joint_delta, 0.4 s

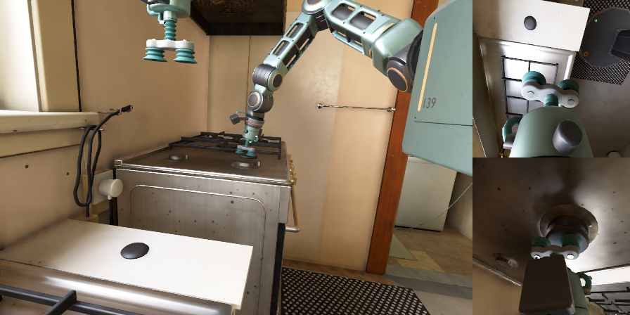R joints 141 38 -3 115 24 -1 81, 481 -462 149, 24 -11 -97, -86 45 -26, 0. L joints 146 2 42 96 34 -48 91, 524 44 365, 4 -6 -100, -99 11 -5, 40. Torso joints 731. Camera 364 379 304, 17 -97 -20, -98 -18 5

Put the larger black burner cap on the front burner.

R490497505502499521505500 L500500500499500500500500
